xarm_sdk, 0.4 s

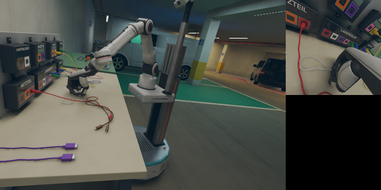R 654 194 847, 1 1 -100, 71 -71 0, 0, tips 25 55 155, 26 76 156, 9 62 102, -14 57 91, -30 56 82. Base. Camera 765 1102 1210, -50 -81 -31, -87 47 18
arm.set_servo_cartesian([654.0, 194.3, 847.4, 179.9, -0.8, 45.1])
arm.set_gripper_position(0)
arm.move_thumb(24.8, 55.0, 154.8)
arm.move_index(26.4, 75.8, 156.2)
arm.move_middle(9.4, 61.8, 102.4)
arm.move_ring(-13.8, 57.2, 91.3)
arm.move_little(-30.2, 55.9, 82.3)
base.move(0.0, 0.0, 0.0)

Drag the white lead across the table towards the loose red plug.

arm.set_servo_cartesian([653.1, 193.8, 855.1, 180.0, -0.5, 45.1])
arm.move_thumb(25.0, 62.7, 151.3)
arm.move_index(28.3, 68.2, 152.5)
arm.move_middle(9.4, 61.7, 95.6)
arm.move_ring(-13.7, 57.6, 85.1)
arm.move_little(-29.1, 56.9, 77.5)
